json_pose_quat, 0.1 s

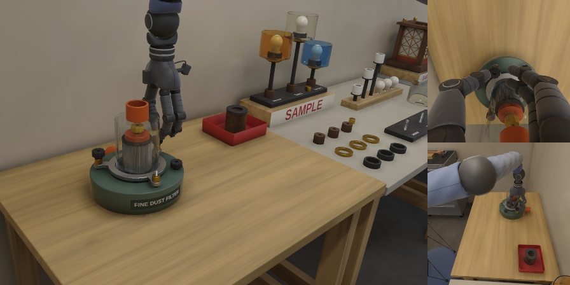R 885 -125 921, -1 0 -100, -89 45 1, 33, tips 0 -28 177, 15 28 178, -15 27 178. Camera 387 713 1345, 35 -83 -43, -91 -41 7
{"arm": {"position": [0.885, -0.125, 0.921], "rotation": [0.003, 0.523, -0.852, -0.002], "gripper": 0.033, "thumb": [0.000, -0.028, 0.177], "index": [0.015, 0.028, 0.178], "middle": [-0.015, 0.027, 0.178]}}

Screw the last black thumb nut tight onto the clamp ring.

{"arm": {"position": [0.848, -0.113, 0.924], "rotation": [0.003, 0.447, -0.894, -0.003], "gripper": 0.032}}
